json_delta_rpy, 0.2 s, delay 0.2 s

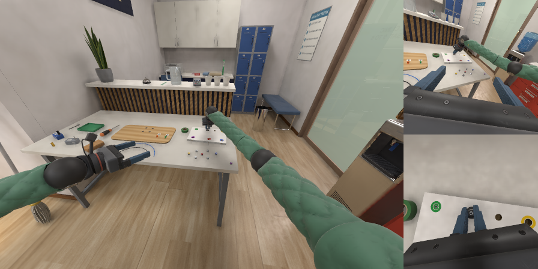R 1145 -122 841, 49 5 -87, 11 -99 0, 14. L 591 216 1063, 69 -70 -16, -70 -71 7, 110. Camera 152 -2 1394, 85 -6 -53, -7 -100 0

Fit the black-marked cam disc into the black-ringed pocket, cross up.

{"right": {"grip": 0.00}}
